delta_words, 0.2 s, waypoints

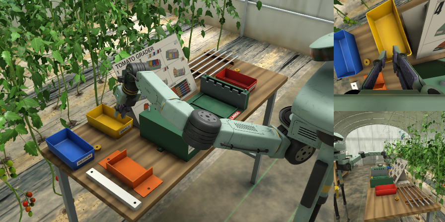R -190 842 1138, -36 90 23, 83 20 52, 16. Base. Camera 957, 0 59 81, 100 0 0

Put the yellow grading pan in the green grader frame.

R right 4 near 1 tipnear 5 cw 9 B500500500
